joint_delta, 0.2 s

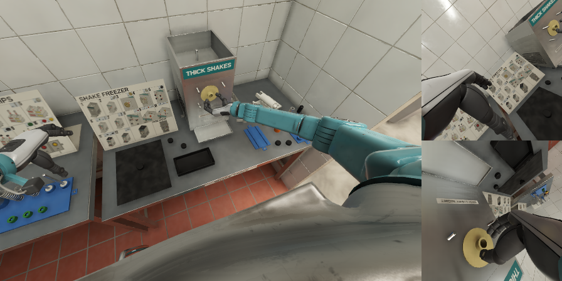R joints 44 40 -64 67 -4 12 -56, 645 -238 980, 100 5 4, -2 87 -49, 38, tips 14 20 124, 24 73 125, 7 73 125. L joints 65 79 -79 134 25 -50 68, 448 280 1100, 31 -5 -95, -94 16 -31, 96, tips 15 12 123, 21 -106 124, 4 -106 125. Torso joints 431. Base. Camera 101 -25 1476, 53 -20 -82, -35 -94 0

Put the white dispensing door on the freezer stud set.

R433542555615527436508500t500499500i500499500m500500500 L500500500499500500499500
